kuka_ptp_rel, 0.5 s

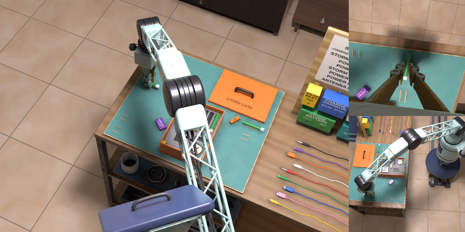R joints -26 59 55 0 66 -49, 952 454 855, 0 0 -100, 97 -26 0, 15. Torso joints 20. Base. Camera -346 174 2612, 54 6 -84, 18 -98 4

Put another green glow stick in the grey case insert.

PTP_REL {A1 1.35, A2 -5.71, A3 7.18, A4 -0.99, A5 -0.32, A6 15.00}
GRIP(8.9)
